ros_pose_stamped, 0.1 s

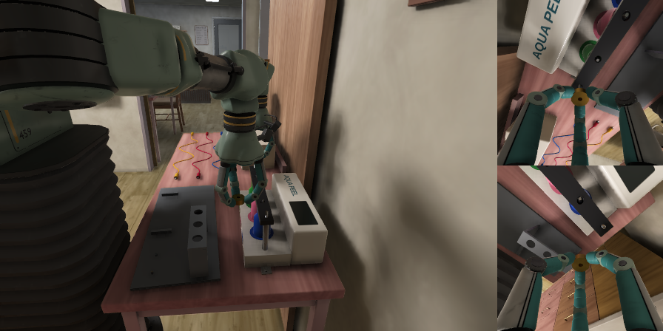R 549 -131 187, -1 0 -100, 27 -96 -1, 21, tips 0 -17 146, 16 10 145, -17 10 146. L 612 130 172, 0 0 -100, -50 -87 0, 21, tips 0 18 145, 16 -9 145, -15 -9 145. Base. Camera 528 -599 475, 8 91 -42, 100 -8 2
right_pose: {position: {x: 0.5494, y: -0.1308, z: 0.1869}, orientation: {x: -0.991, y: -0.135, z: 0.007, w: 0.003}}
right_gripper: {position: 0.0215}
right_thumb: {thumb_x: 0.0000, thumb_y: -0.0173, thumb_z: 0.1456}
right_index: {index_x: 0.0163, index_y: 0.0097, index_z: 0.1453}
right_middle: {middle_x: -0.0173, middle_y: 0.0100, middle_z: 0.1458}
left_pose: {position: {x: 0.6115, y: 0.1299, z: 0.1721}, orientation: {x: 0.966, y: -0.259, z: -0.002, w: 0.001}}
left_gripper: {position: 0.0206}
left_thumb: {thumb_x: 0.0000, thumb_y: 0.0184, thumb_z: 0.1451}
left_index: {index_x: 0.0161, index_y: -0.0091, index_z: 0.1453}
left_middle: {middle_x: -0.0154, middle_y: -0.0094, middle_z: 0.1454}
base: {forward: 0.0000, left: 0.0000, turn_left: 0.000}

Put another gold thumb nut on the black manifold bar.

right_pose: {position: {x: 0.6021, y: -0.1261, z: 0.1784}, orientation: {x: -0.970, y: -0.242, z: 0.003, w: 0.003}}
right_gripper: {position: 0.0069}
right_thumb: {thumb_x: 0.0000, thumb_y: 0.0001, thumb_z: 0.1367}
right_index: {index_x: -0.0066, index_y: -0.0006, index_z: 0.1323}
right_middle: {middle_x: 0.0067, middle_y: -0.0041, middle_z: 0.1308}
left_pose: {position: {x: 0.6115, y: 0.1299, z: 0.1723}, orientation: {x: 0.966, y: -0.260, z: -0.002, w: 0.001}}
left_gripper: {position: 0.0062}
left_thumb: {thumb_x: 0.0000, thumb_y: -0.0012, thumb_z: 0.1343}
left_index: {index_x: -0.0099, index_y: 0.0050, index_z: 0.1283}
left_middle: {middle_x: 0.0111, middle_y: 0.0053, middle_z: 0.1275}
